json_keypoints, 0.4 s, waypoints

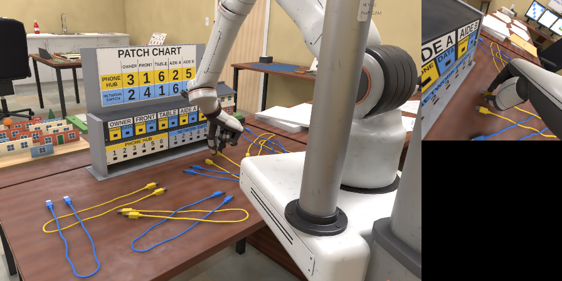R 666 82 45, 18 8 -98, 38 -92 -1, 0, tips 21 51 176, 23 80 179, 9 64 88, -14 61 79, -31 60 72. Base. Camera -410 423 508, 90 -26 -36, -27 -96 2
{"arm": {"points": [645.0, 72.2, 162.3, 662.4, 91.2, 44.6, 670.2, 72.5, 44.5], "thumb": [20.5, 50.5, 176.5], "index": [22.8, 80.1, 178.8], "middle": [9.3, 64.0, 88.3], "ring": [-14.1, 60.7, 79.2], "little": [-31.4, 59.6, 71.9]}, "base": [0.0, 0.0, 0.000]}

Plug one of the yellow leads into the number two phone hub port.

{"arm": {"points": [617.9, 125.3, 196.6, 635.3, 144.2, 79.0, 643.1, 125.8, 78.9], "thumb": [24.5, 73.5, 168.5], "index": [26.8, 57.1, 169.8], "middle": [9.2, 63.3, 88.6], "ring": [-14.3, 60.9, 78.7], "little": [-30.9, 59.6, 71.9]}, "base": [-0.2, 0.1, 0.000]}
